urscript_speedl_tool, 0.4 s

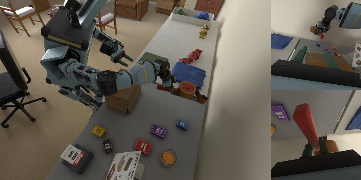R 260 660 536, 49 86 -13, 25 0 97, 22. L -28 608 742, 84 20 -50, -51 -2 -86, 60. Base. Camera 905, 2 78 63, 100 -3 0

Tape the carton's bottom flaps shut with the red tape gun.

speedl(in_tool([0.000, 0.000, 0.000, 0.00, 0.00, 0.00]), a=5) # right
rq_move(255) # right
speedl(in_tool([0.000, 0.000, 0.000, 0.00, 0.00, 0.00]), a=5) # left
rq_move(116) # left
set_base([0.041, -0.113, 0.203])
